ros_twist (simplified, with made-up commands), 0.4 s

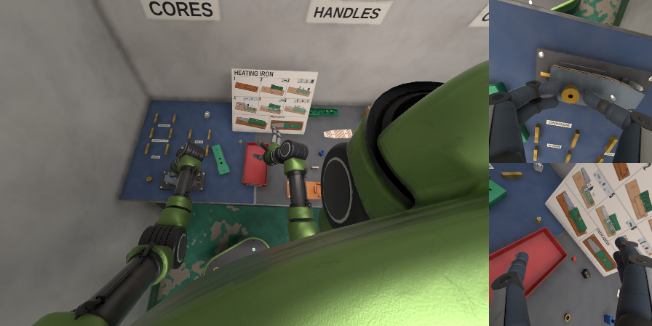R 480 -351 151, 78 -25 -58, 19 -77 60, 126, tips 0 -75 146, 12 74 147, -12 74 147. L 538 18 49, -1 -2 -100, 41 91 -2, 31, tips 0 25 130, 12 -24 130, -12 -23 130. Base. Head -28 63. Camera 88 -31 945, 39 -21 -89, -48 -88 0

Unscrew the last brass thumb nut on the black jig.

right_twist: {linear: {x: 0.000, y: 0.000, z: 0.000}, angular: {x: 0.00, y: 0.00, z: 0.00}}
right_gripper: {position: 0.126}
right_thumb: {thumb_x: 0.000, thumb_y: 0.000, thumb_z: 0.000}
right_index: {index_x: 0.000, index_y: 0.000, index_z: 0.000}
right_middle: {middle_x: 0.000, middle_y: 0.000, middle_z: 0.000}
left_twist: {linear: {x: 0.004, y: 0.001, z: -0.004}, angular: {x: 0.00, y: 0.00, z: 0.00}}
left_gripper: {position: 0.021}
left_thumb: {thumb_x: 0.000, thumb_y: -0.014, thumb_z: -0.002}
left_index: {index_x: 0.000, index_y: 0.014, index_z: 0.000}
left_middle: {middle_x: 0.000, middle_y: 0.010, middle_z: 0.000}
cmd_vel: {linear: {x: 0.000, y: 0.000}, angular: {z: 0.000}}
head: {pan: 0.00, tilt: 0.00}
